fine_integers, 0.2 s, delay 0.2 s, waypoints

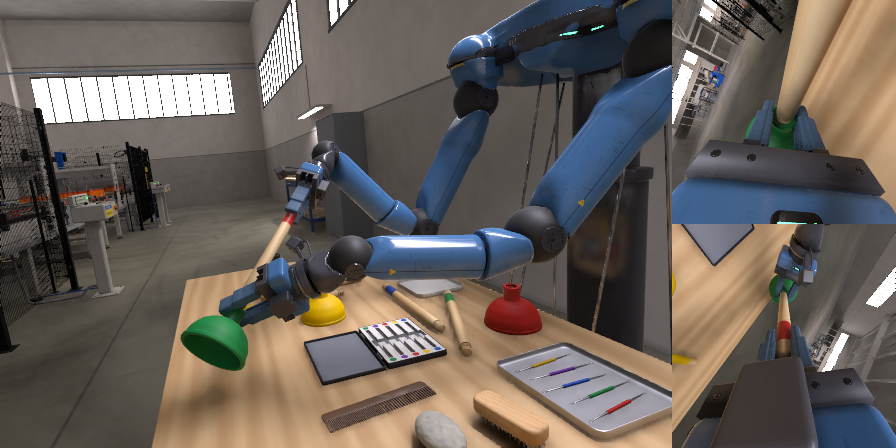R 627 -189 263, 64 56 -52, 9 62 78, 21. L 795 -46 128, 82 -45 -36, -49 -23 -84, 32. Base. Camera 872 614 367, -39 -91 -16, -91 41 -9
62686,-18887,26330,4954,22750,10465,2097,79478,-4629,12755,-16095,16902,-15309,3155,0,0,0

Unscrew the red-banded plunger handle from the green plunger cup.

62679,-18883,26356,437,22477,8467,3097,79481,-4674,12784,-16117,16914,-15343,36,0,-23,-3
